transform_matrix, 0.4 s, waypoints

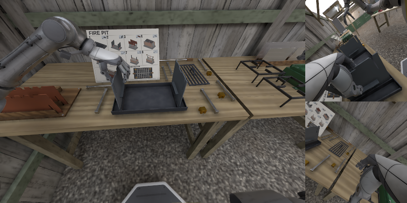R 402 -542 265, 0 0 -100, 100 0 0, 104, tips 9 -10 133, 25 112 135, 7 113 135, -11 113 131. L 560 122 131, 0 -10 -99, -4 99 -10, 40, tips 14 -22 134, 25 -79 135, 6 -78 135, -11 -91 132. Base. Camera 134 -7 423, 69 -5 -72, -7 -100 0
right matrix: 0.000 1.000 -0.002 0.402 1.000 0.000 0.002 -0.542 0.002 -0.002 -1.000 0.265; gripper: 0.104; thumb: 0.009 -0.010 0.133; index: 0.025 0.112 0.135; middle: 0.007 0.113 0.135; ring: -0.011 0.113 0.131
left matrix: -0.999 -0.038 -0.003 0.560 -0.038 0.994 -0.103 0.122 0.007 -0.103 -0.995 0.131; gripper: 0.040; thumb: 0.014 -0.022 0.134; index: 0.025 -0.079 0.135; middle: 0.006 -0.078 0.135; ring: -0.011 -0.091 0.132
base: 0.000 0.000 0.000

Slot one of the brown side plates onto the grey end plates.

right matrix: 0.000 1.000 -0.001 0.402 1.000 0.000 0.001 -0.542 0.001 -0.001 -1.000 0.265
left matrix: -0.999 -0.038 -0.003 0.560 -0.038 0.994 -0.103 0.122 0.007 -0.103 -0.995 0.137; gripper: 0.041; index: 0.025 -0.078 0.135; ring: -0.011 -0.087 0.131
